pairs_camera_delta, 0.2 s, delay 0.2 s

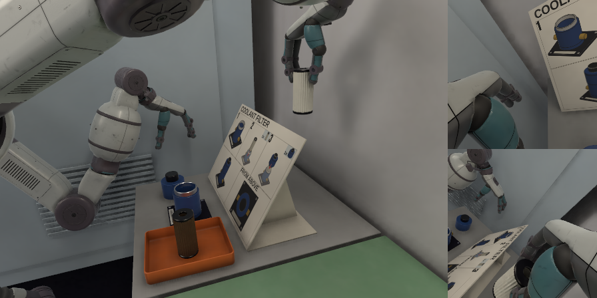R 198 -183 691, 8 93 36, -47 -29 83, 38, tips 22 28 153, 31 88 155, 5 85 154. L -173 -37 1007, 8 93 36, -73 30 -62, 119, tips 21 14 152, 30 -130 154, 6 -130 154. Base. Camera 481, -7 -93 -36

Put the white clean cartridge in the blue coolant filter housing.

R: position x=-8 y=-8 z=-6 rotation rx=-0.1 ry=-0.1 rz=+0.3 grip=-15 thumb thumb_x=+3 thumb_y=+23 thumb_z=-6 index index_x=-1 index_y=-17 index_z=-4 middle middle_x=+0 middle_y=-7 middle_z=-2 | L: position x=+1 y=+0 z=+0 | base forward=+0 left=+0 turn_left=+0.0
